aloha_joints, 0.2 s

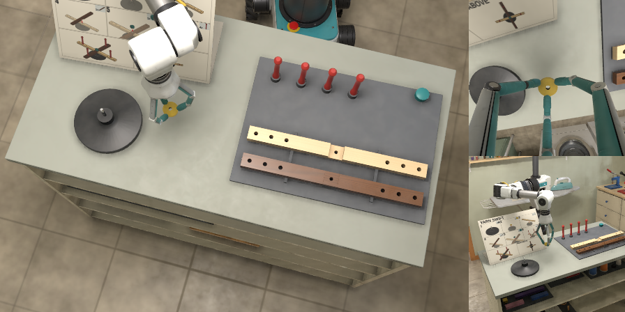R joints 122 58 -115 88 104 -88 -5, 622 -445 124, 0 1 -100, 85 52 0, 30, tips 0 -20 198, 20 11 199, -18 11 198. Torso joints 285. Base. Camera 1150 -298 1422, -29 0 -96, 4 100 -1
[2.128, 1.014, -2.016, 1.538, 1.811, -1.535, -0.080, 0.17, 0.000, -0.020, 0.198, 0.020, 0.011, 0.199, -0.018, 0.011, 0.198, 0.285, 0.000, 0.000, 0.000]

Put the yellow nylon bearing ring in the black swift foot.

[2.137, 1.058, -2.019, 1.429, 1.792, -1.578, -0.331, 0.09, 0.000, -0.007, 0.194, -0.001, -0.001, 0.191, 0.001, 0.001, 0.191, 0.285, 0.000, 0.000, 0.000]
